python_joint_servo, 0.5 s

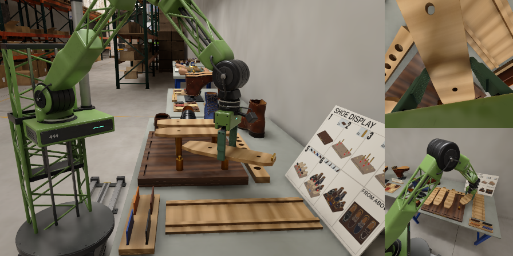R joints -15 45 92 -1 44 -4, 901 221 132, 0 -1 -100, 33 -94 1, 89. Torso joints 595. Base. Camera 1433 -447 467, -69 67 -29, 69 72 1
arm.servo_j([-0.259, 0.779, 1.598, -0.009, 0.766, -0.068])
arm.gripper.move(0.089)
torso.move(0.595)
base.move(0.000, 0.000, 0.000)

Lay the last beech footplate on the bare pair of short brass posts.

arm.servo_j([-0.276, 0.695, 1.806, -0.014, 0.649, -0.407])
arm.gripper.move(0.078)
